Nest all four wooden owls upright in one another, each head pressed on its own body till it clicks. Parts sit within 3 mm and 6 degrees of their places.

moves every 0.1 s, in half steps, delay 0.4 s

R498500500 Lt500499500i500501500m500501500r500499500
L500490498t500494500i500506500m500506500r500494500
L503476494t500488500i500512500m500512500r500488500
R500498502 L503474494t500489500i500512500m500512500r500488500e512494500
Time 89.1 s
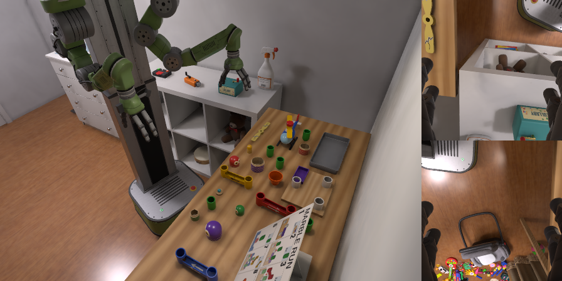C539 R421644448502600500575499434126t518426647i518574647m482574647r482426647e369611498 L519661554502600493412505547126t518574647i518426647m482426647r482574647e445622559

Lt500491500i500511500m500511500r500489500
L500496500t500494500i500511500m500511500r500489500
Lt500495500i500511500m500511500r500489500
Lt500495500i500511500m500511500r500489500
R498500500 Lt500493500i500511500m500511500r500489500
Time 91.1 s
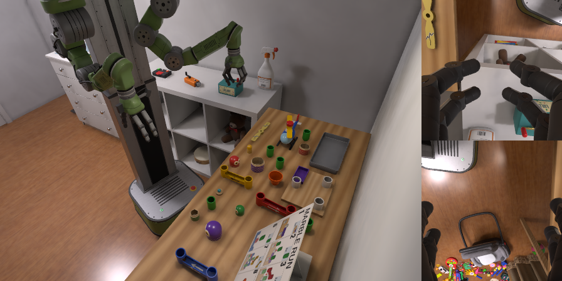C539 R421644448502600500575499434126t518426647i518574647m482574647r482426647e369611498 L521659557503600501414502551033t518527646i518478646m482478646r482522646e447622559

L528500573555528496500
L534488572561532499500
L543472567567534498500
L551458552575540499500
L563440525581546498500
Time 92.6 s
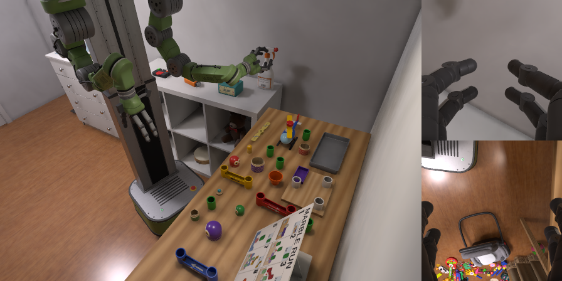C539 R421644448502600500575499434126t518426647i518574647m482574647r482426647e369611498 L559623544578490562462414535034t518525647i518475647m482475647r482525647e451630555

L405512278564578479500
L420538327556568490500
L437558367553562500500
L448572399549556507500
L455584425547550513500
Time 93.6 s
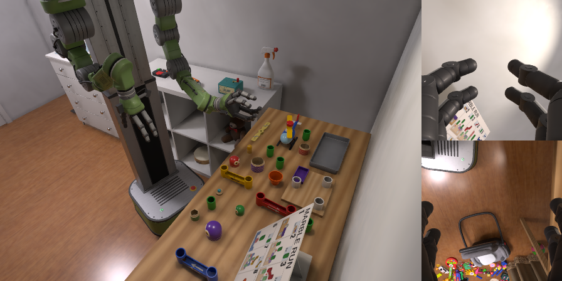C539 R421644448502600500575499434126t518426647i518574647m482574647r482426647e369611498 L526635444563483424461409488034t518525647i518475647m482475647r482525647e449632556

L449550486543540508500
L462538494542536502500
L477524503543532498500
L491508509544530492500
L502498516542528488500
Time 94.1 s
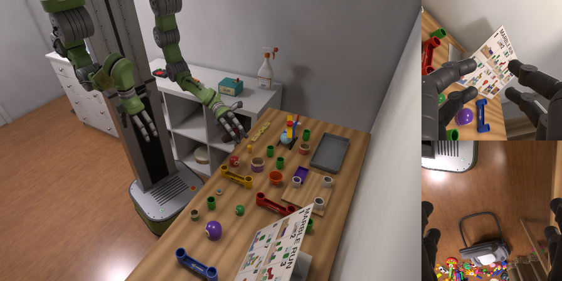C539 R421644448502600500575499434126t518426647i518574647m482574647r482426647e369610498 L514653438536519409464413467034t518525647i518475647m482475647r482525647e448636558

L511490524543524484500
L520484531543522484500
L526480540541518484500
L529478547539516483500
L531474551539514483500
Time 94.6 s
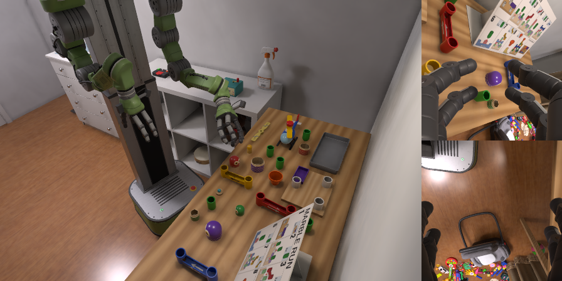C539 R421644448502600500575499434126t518426647i518574647m482574647r482426647e369610498 L512656441516554417445435447034t518525647i518475647m482475647r482525647e452633553

L532472555539510483500
L534470560537508485500
L532470559534506487500
L530470557532506489500
L526470556530504490500
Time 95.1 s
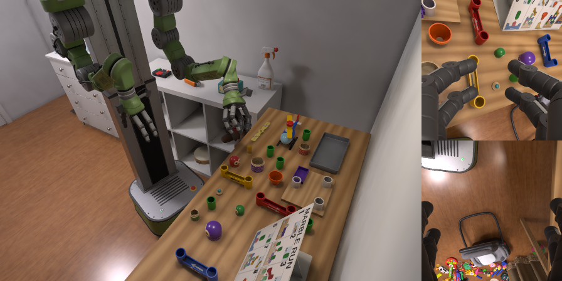C539 R421644448502600500575499434126t518426647i518574647m482574647r482426647e369610498 L520652453516575435431461438034t518525647i518475647m482475647r482525647e459628547

L524472554526502490500
L521474550524502491500
L518476543519502493500
L515478535517500494500
L510482530513500496500
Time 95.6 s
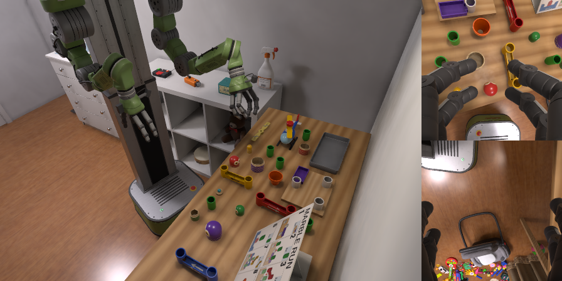C539 R421644448502600500575499434126t518426647i518574647m482574647r482426647e369610498 L528644470523588458426488434034t518525647i518475647m482475647r482525647e463622544

L507486521510500498500
L504490515507500497500
hold
hold
hold
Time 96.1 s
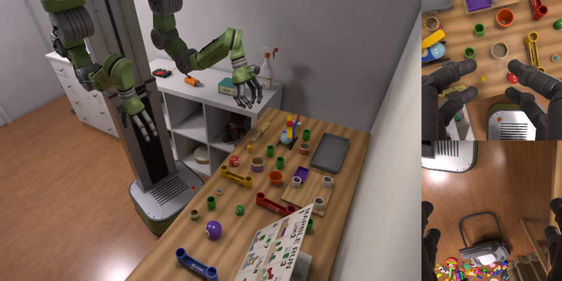C539 R421644448502600500575499434126t518426647i518574647m482574647r482426647e369610498 L532640477526591468425499434034t518525647i518475647m482475647r482525647e465619543

R498502502 L498502502
R498510502e500510500 L498510502e502510498
R498520502e500522500 L498520502e502522498
R500532502e500534500 L500530500e502532498
R500540502e500542500 L500540502e500538500
R500550502e500550500 L498550502e498546502
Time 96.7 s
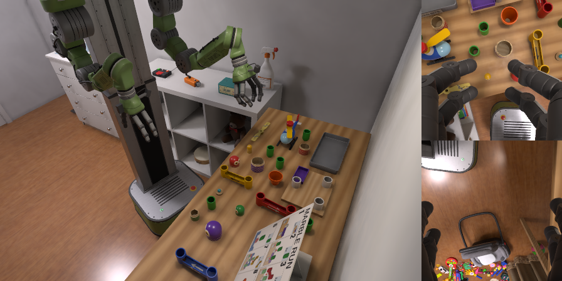C539 R421645448502600500575499434126t518426647i518574647m482574647r482426647e369611498 L532640478527591469425500434034t518525647i518475647m482475647r482525647e465619543

R498554500e500554500 L498554502e498550502
R498552500e500552500 L498552500e500550500
R498544502e500546500 L498546502e502546498
R500542502e500544500 L498542502e502544498
R500542502e500544500 L500542502e502544498
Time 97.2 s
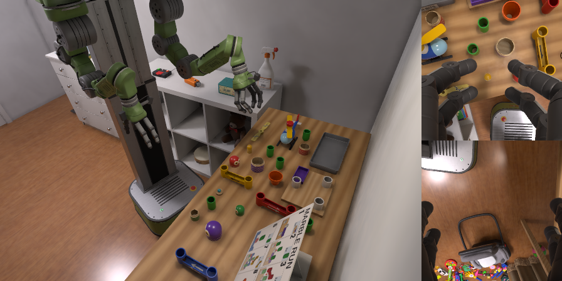C539 R421657448502600500575499434126t518426647i518574647m482574647r482426647e369623498 L532652478527591469425500434034t518525647i518475647m482475647r482525647e465630543

R498544502e500546500 L500544502e502544498
R498544502e500546500 L498544502e500544500
R498546500e500546500 L498544502e500544500
R500544500e500546500 L498544500e500544498
R500544502e500544500 L498544500e502544498
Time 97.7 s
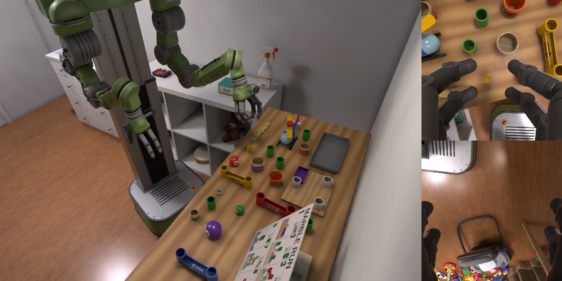C539 R421669448502600500575499434126t518426647i518574647m482574647r482426647e369635498 L532664478527591469425500434034t518525647i518475647m482475647r482525647e465642543

R500542502e500544500 L498542502e502544498
R498542502e500544500 L500540502e502544498
R498542500e500544500 L500542502e502544498
R498542502e500544500 L498542502e500544500
R498544502e500544500 L498544502e500544500
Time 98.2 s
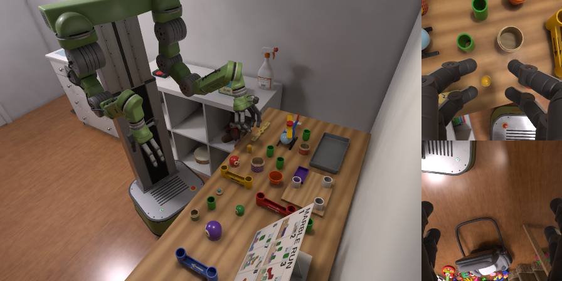C539 R421681448502600500575499434126t518426647i518574647m482574647r482426647e369647498 L532676478527591469425500434034t518525647i518475647m482475647r482525647e465654543

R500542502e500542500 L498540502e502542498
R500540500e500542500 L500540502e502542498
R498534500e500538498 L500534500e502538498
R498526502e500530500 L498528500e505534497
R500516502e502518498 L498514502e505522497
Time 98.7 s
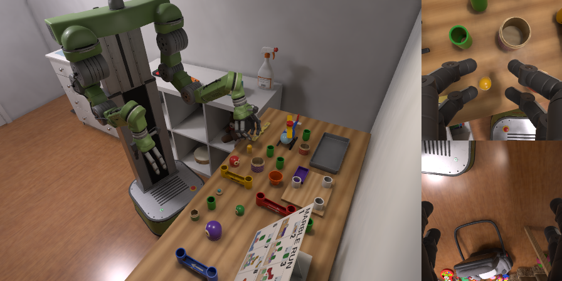C539 R421692448502600500575499434126t518426647i518574647m482574647r482426647e369658498 L532687478527591469425500434034t518525647i518475647m482475647r482525647e465665543

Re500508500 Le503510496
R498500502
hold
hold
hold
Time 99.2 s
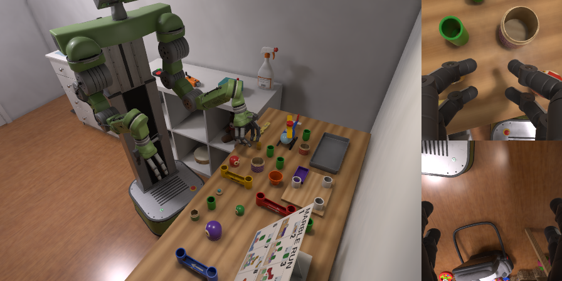C539 R421698448502600500575499434126t518426647i518574647m482574647r482426647e369664498 L532693478527591469425500434034t518525647i518475647m482475647r482525647e465673543

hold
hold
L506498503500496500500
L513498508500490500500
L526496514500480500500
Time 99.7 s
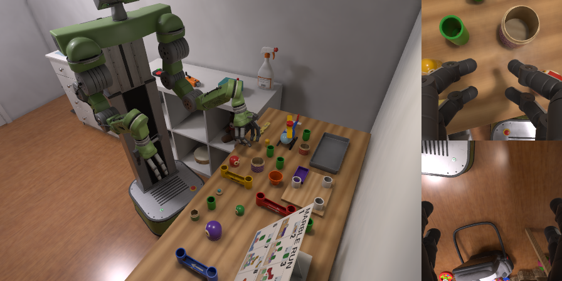C539 R421698448502600500575499434126t518426647i518574647m482574647r482426647e369664498 L532693478527591469425500434034t518525647i518475647m482475647r482525647e465673543

L534496519500474500500
L539494522500470500500
L543496523500468500500
L545494523500468500500
L543496523500468500500
